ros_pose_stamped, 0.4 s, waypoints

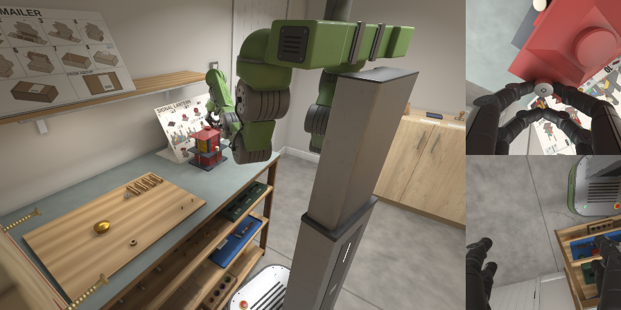R 164 -464 89, 0 0 -100, 0 100 0, 126, tips 18 -74 147, 18 74 147, -18 74 147, -18 -74 147. L 605 -51 186, 24 -18 -96, 63 77 1, 20, tips 18 18 146, 18 -18 146, -18 -6 142, -18 6 142. Base. Camera -328 650 635, 66 -58 -48, -65 -76 3
right_pose: {position: {x: 0.1644, y: -0.4640, z: 0.0890}, orientation: {x: 0.001, y: -1.000, z: 0.000, w: 0.002}}
right_gripper: {position: 0.1261}
right_thumb: {thumb_x: 0.0184, thumb_y: -0.0738, thumb_z: 0.1467}
right_index: {index_x: 0.0184, index_y: 0.0737, index_z: 0.1467}
right_middle: {middle_x: -0.0184, middle_y: 0.0737, middle_z: 0.1467}
right_ring: {ring_x: -0.0184, ring_y: -0.0737, ring_z: 0.1467}
left_pose: {position: {x: 0.6048, y: -0.0512, z: 0.1864}, orientation: {x: 0.334, y: 0.931, z: -0.045, w: 0.142}}
left_gripper: {position: 0.0199}
left_thumb: {thumb_x: 0.0181, thumb_y: 0.0178, thumb_z: 0.1463}
left_index: {index_x: 0.0184, index_y: -0.0181, index_z: 0.1462}
left_middle: {middle_x: -0.0184, middle_y: -0.0063, middle_z: 0.1422}
left_ring: {ring_x: -0.0184, ring_y: 0.0058, ring_z: 0.1423}
base: {forward: 0.0000, left: 0.0000, turn_left: 0.000}

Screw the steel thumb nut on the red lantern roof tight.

right_pose: {position: {x: 0.1641, y: -0.4639, z: 0.0891}, orientation: {x: 0.001, y: -1.000, z: 0.001, w: 0.002}}
right_index: {index_x: 0.0184, index_y: 0.0736, index_z: 0.1467}
right_middle: {middle_x: -0.0184, middle_y: 0.0736, middle_z: 0.1467}
left_pose: {position: {x: 0.5904, y: -0.0559, z: 0.1862}, orientation: {x: 0.731, y: 0.666, z: -0.107, w: 0.101}}
left_gripper: {position: 0.0049}
left_thumb: {thumb_x: 0.0184, thumb_y: 0.0058, thumb_z: 0.1420}
left_index: {index_x: 0.0184, index_y: 0.0014, index_z: 0.1384}
left_middle: {middle_x: -0.0184, middle_y: -0.0003, middle_z: 0.1394}
left_ring: {ring_x: -0.0184, ring_y: -0.0002, ring_z: 0.1397}
base: {forward: -0.0001, left: 0.0000, turn_left: 0.000}
